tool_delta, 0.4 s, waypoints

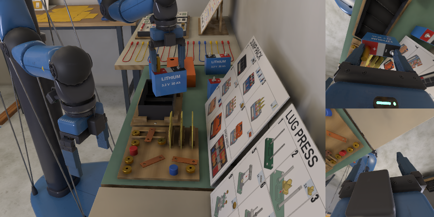R -185 437 537, 0 100 0, -42 0 -91, 94. L 1 377 917, 1 100 0, 96 -1 26, 82. Base. Camera 570, -2 51 86, 100 4 0

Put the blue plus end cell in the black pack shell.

R499500500500500500500 L492449516500500541488 B500500500
